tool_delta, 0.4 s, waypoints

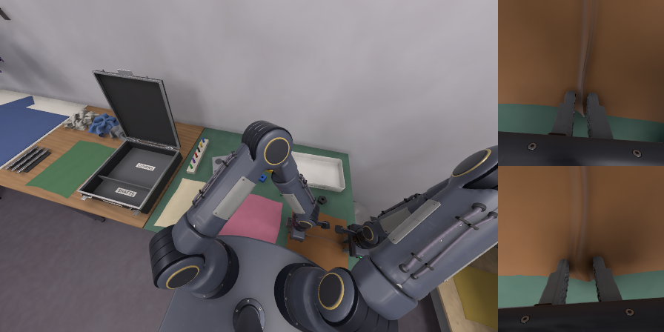R 402 763 135, 0 100 0, 25 0 97, 28. L 193 763 193, 0 100 0, -25 0 -97, 13. Base. Head 14 54. Camera 1577, 0 81 58, 100 0 0

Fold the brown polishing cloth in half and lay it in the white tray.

R500501502499500500483 L500500503500501500490 B500500500 E500499
